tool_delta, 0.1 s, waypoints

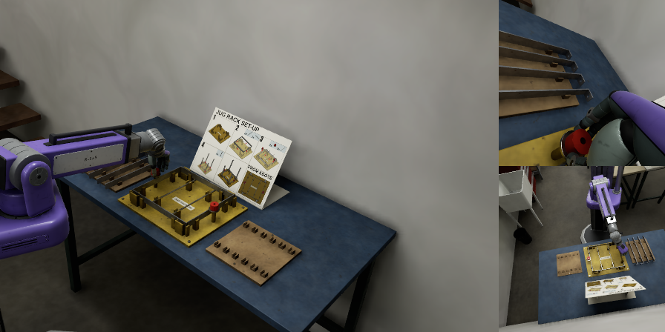R -293 1027 1659, -1 100 -1, 0 1 100, 24, tips 14 28 121, 22 68 123, 4 67 123, -13 61 119, -28 63 108. Base. Camera 1105, 4 50 86, 100 -9 0

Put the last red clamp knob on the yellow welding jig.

R501499502499499545486t505518494i499488497m501491497r500501500l500500500 B500500500
